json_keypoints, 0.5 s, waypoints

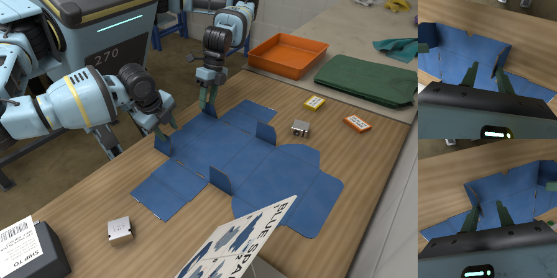R 443 -105 79, 1 31 -95, 2 95 31, 40. L 443 78 78, 0 -31 -95, -1 95 -31, 40. Base. Camera 937 -479 595, -49 55 -68, 77 64 -4
{"right": {"points": [442.5, -141.9, 192.9, 442.8, -133.8, 69.5, 443.7, -76.7, 87.8]}, "left": {"points": [442.5, 114.7, 192.0, 442.3, 106.5, 68.5, 443.0, 49.1, 87.1]}, "base": [0.0, 0.0, 0.000]}

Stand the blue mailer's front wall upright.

{"right": {"points": [415.2, -138.9, 191.0, 434.7, -140.8, 69.2, 434.2, -85.2, 81.6]}, "left": {"points": [483.4, 110.8, 207.5, 483.0, 143.1, 80.1, 483.4, 37.4, 98.5]}, "base": [0.0, -0.1, 0.000]}
